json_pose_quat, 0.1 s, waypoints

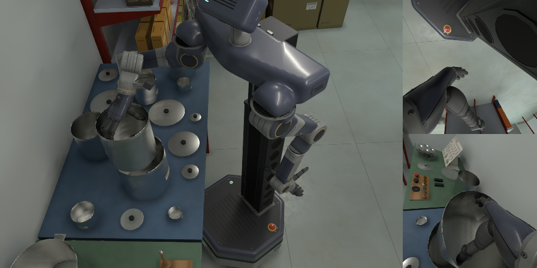R 419 -122 1164, -4 17 -98, 97 24 0, 96, tips 12 -21 116, 22 130 106, 4 131 108, -13 132 103, -30 124 85. L -209 193 646, -98 -1 -19, -19 0 98, 96, tips 15 21 118, 21 -115 119, 4 -115 120, -13 -116 117, -28 -113 96. Base. Camera 604 682 2051, -32 -55 -77, -82 57 -7
{"right": {"position": [0.419, -0.122, 1.164], "rotation": [0.068, -0.613, -0.785, -0.056], "gripper": 0.096, "thumb": [0.012, -0.021, 0.116], "index": [0.022, 0.130, 0.106], "middle": [0.004, 0.131, 0.108], "ring": [-0.013, 0.132, 0.103], "little": [-0.030, 0.124, 0.085]}, "left": {"position": [-0.209, 0.193, 0.646], "rotation": [0.451, 0.547, -0.544, -0.449], "gripper": 0.096, "thumb": [0.015, 0.021, 0.118], "index": [0.021, -0.115, 0.119], "middle": [0.004, -0.115, 0.120], "ring": [-0.013, -0.116, 0.117], "little": [-0.028, -0.113, 0.096]}, "base": [0.000, 0.000, 0.000]}

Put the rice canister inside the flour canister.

{"right": {"position": [0.409, -0.115, 1.163], "rotation": [0.069, -0.607, -0.790, -0.055], "thumb": [0.027, -0.057, 0.080], "index": [0.024, 0.134, 0.104], "middle": [0.003, 0.145, 0.097], "ring": [-0.014, 0.134, 0.102], "little": [-0.036, 0.134, 0.065]}, "left": {"position": [-0.210, 0.194, 0.645], "rotation": [0.451, 0.548, -0.546, -0.446], "middle": [0.004, -0.116, 0.121], "ring": [-0.013, -0.115, 0.116], "little": [-0.028, -0.113, 0.095]}}
